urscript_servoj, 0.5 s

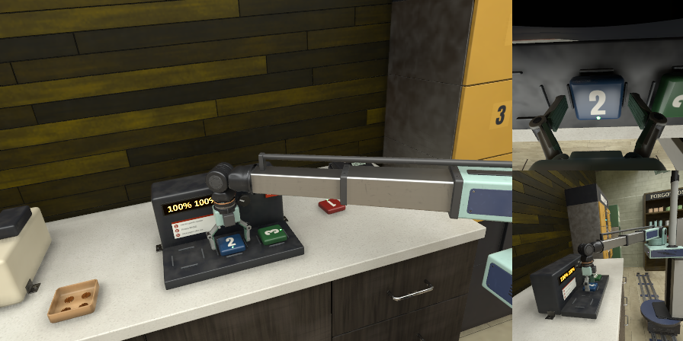R joints -54 89 217 217 0 -90 54, 573 724 45, 0 0 -100, 1 -100 0, 95. Torso joints 672. Base. Camera -319 840 660, 89 -22 -39, -27 -96 -9
servoj([-0.9463, 1.5599, 0.217, 0.217, -0.0037, -1.5622, 0.9405])
rq_move(1)
set_torso([0.672])
set_base([0.000, 0.000, 0.0000])

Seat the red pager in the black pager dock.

servoj([-0.9433, 1.5839, 0.209, 0.209, -0.0037, -1.5857, 0.9374])
